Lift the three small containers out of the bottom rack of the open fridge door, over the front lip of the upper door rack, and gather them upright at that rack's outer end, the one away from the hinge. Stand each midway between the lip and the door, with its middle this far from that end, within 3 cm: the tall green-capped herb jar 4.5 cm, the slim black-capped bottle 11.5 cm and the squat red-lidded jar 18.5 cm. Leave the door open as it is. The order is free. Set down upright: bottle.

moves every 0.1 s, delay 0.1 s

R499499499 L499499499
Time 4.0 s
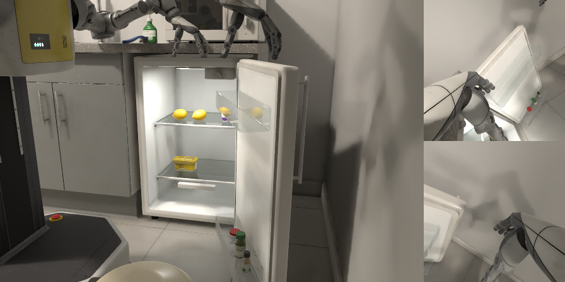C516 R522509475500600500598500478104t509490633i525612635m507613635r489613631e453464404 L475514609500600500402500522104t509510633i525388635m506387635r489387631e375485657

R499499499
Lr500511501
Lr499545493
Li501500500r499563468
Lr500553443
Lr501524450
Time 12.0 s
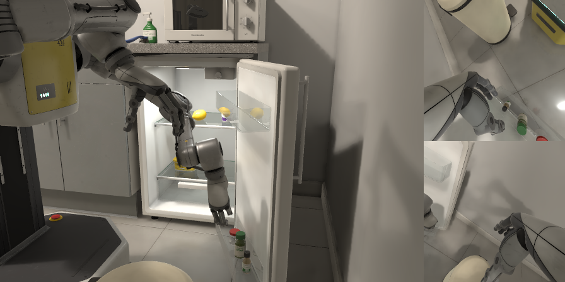C516 R466551447500600500598500478104t509490633i525612635m507613635r489613631e422497367 L507643525525576559495440580056t513485634i525413635m507413635r489457571e462563591

R499520501e500522500 L500520500e500521500
R499518500e500521500 L500519501e500521500
R500514500e499518500 L500515500e501519501
R499509500e500512500 L499508500e501513501
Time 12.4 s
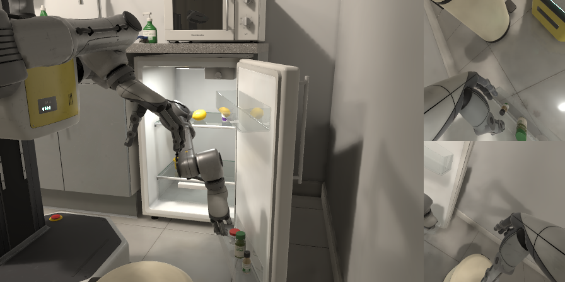C516 R466560447500600500598500478104t509490633i525612635m507613635r489613631e422506367 L507651525525576559495440580056t513485634i525413635m507413635r489457571e462572591

R499503501
hold
hold
hold
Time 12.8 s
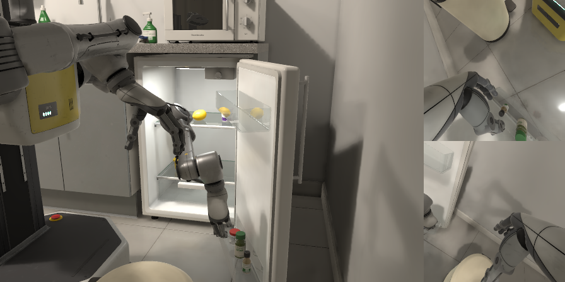C516 R466561447500600500598500478104t509490633i525612635m507613635r489613631e422508367 L507653525525576559495440580056t513485634i525413635m507413635r489457571e463576592

L500500500
hold
L501499498499501500500
L502498495497501501500e497505498
L505496490494502502500e494510496
L507495486492503502500e491514495
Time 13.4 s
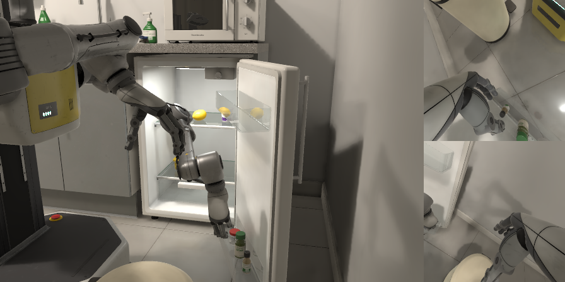C516 R466561447500600500598500478104t509490633i525612635m507613635r489613631e422509367 L508652524525578558496441581056t513485634i525413635m507413635r489457571e462576591

L510493484490504502500e489517493
L513492485488504502500e485521492
L516491487486504502500e482523491
L518492492484504501500e479525491
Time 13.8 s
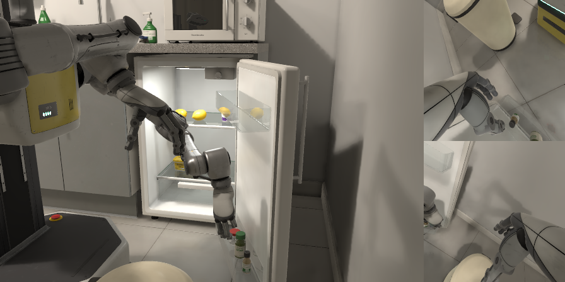C516 R466561447500600500598500478104t509490633i525612635m507613635r489613631e422509367 L512650517525586545502453588056t513485634i525413635m507413635r489457571e457583589

L520493499483503500500e476526491
L521497508482502499500e472527491
L520501518482500497500e470526491
L519506527483498495500e468525492
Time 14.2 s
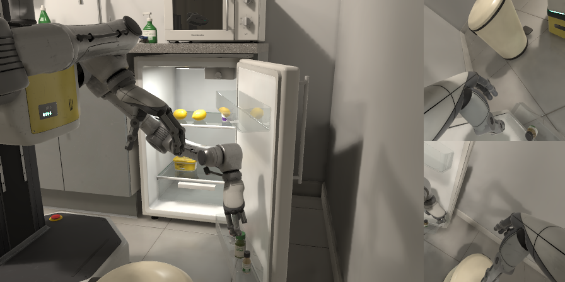C516 R466561447500600500598500478104t509490633i525612635m507613635r489613631e422509367 L521648515525595521507477597056t513485634i525413635m507413635r489457571e448594586

L515511536484496494500e467524492
L510517544486495494500e466523492
L505521549488493493500e467520492
L500524551490492493500e468517492
